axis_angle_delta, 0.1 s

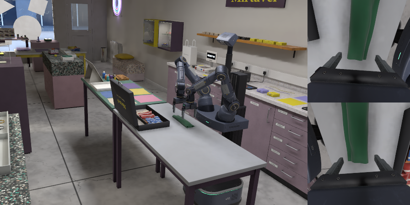R 361 -114 930, 0 0 -100, 100 1 0, 97. L 361 48 931, 0 0 -100, -100 -1 0, 105. Base. Camera 1629 2017 1774, -41 -86 -30, -91 42 4

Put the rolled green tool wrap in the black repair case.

right position: 0.1 0.7 -2.1; rotation: 0.01 0.06 -1.00 1.0; gripper: 8.9
left position: 0.3 -0.8 -2.1; rotation: -0.21 -0.44 -0.88 0.9; gripper: 9.7
